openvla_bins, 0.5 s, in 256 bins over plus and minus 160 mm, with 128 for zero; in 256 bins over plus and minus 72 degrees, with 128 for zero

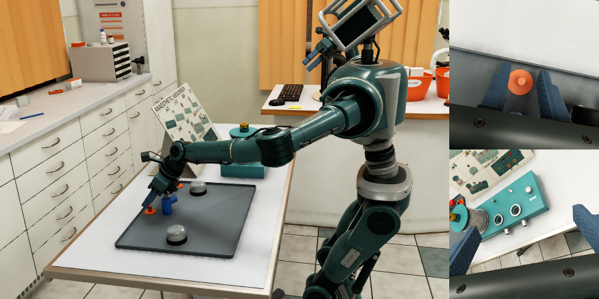R 345 -350 1804, -71 67 21, 33 5 94, 110. L -234 159 1344, -55 73 40, 21 -34 91, 32. Base. Camera 659, -4 -93 -35

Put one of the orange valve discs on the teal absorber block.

128 128 128 128 128 128 255 129 135 130 128 128 128 74 128 128 128
